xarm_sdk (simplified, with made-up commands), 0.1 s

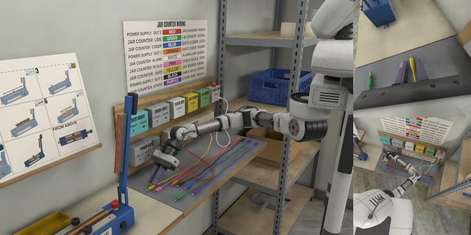R 765 206 30, 18 68 -71, 96 -27 -1, 21. Base. Camera 174 1096 654, 45 -83 -32, -88 -47 -1
arm.set_servo_cartesian([765.3, 205.6, 29.7, -179.5, -44.9, 74.1])
arm.set_gripper_position(160)
base.move(0.0, 0.0, 0.0)

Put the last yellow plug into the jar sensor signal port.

arm.set_servo_cartesian([766.0, 211.9, 17.7, -179.6, -44.9, 74.3])
base.move(0.2, -0.1, 0.0)
